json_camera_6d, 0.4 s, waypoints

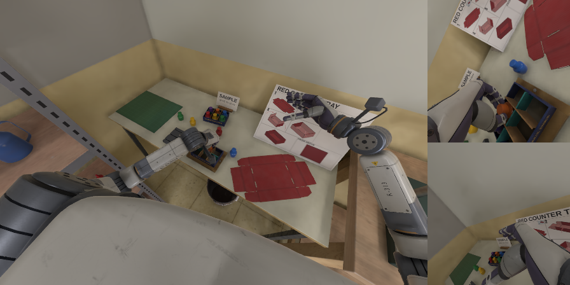R 259 -125 492, -89 -13 44, 36 -80 48, 96, tips 15 -12 123, 21 106 124, 4 106 125, -13 107 122, -28 104 102. L -21 18 738, -17 38 91, -76 53 -36, 16, tips 15 -30 124, 23 -62 125, 6 -61 125, -10 -43 56, -22 -42 51. Base. Camera 673, 0 -58 -81
{"right": {"position": [0.259, -0.125, 0.492], "rotation": [-0.296, -0.580, -0.759, 0.356, -0.804, 0.475], "gripper": 0.096, "thumb": [0.015, -0.012, 0.123], "index": [0.021, 0.106, 0.124], "middle": [0.004, 0.106, 0.125], "ring": [-0.013, 0.107, 0.122], "little": [-0.028, 0.104, 0.102]}, "left": {"position": [-0.021, 0.018, 0.738], "rotation": [0.623, 0.757, -0.197, -0.764, 0.535, -0.362], "gripper": 0.016, "thumb": [0.015, -0.030, 0.124], "index": [0.023, -0.062, 0.125], "middle": [0.006, -0.061, 0.125], "ring": [-0.010, -0.043, 0.056], "little": [-0.022, -0.042, 0.051]}, "base": [0.000, 0.000, 0.000]}

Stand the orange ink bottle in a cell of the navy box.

{"right": {"position": [0.259, -0.125, 0.492], "rotation": [-0.295, -0.579, -0.760, 0.356, -0.805, 0.475], "gripper": 0.096, "thumb": [0.015, -0.012, 0.123], "index": [0.021, 0.106, 0.124], "middle": [0.004, 0.106, 0.125], "ring": [-0.013, 0.107, 0.122], "little": [-0.028, 0.104, 0.102]}, "left": {"position": [-0.021, 0.020, 0.741], "rotation": [0.627, 0.756, -0.189, -0.759, 0.536, -0.370], "gripper": 0.002, "thumb": [0.015, -0.042, 0.121], "index": [0.022, -0.058, 0.123], "middle": [0.006, -0.052, 0.122], "ring": [-0.010, -0.043, 0.056], "little": [-0.022, -0.042, 0.051]}, "base": [0.000, 0.000, 0.000]}
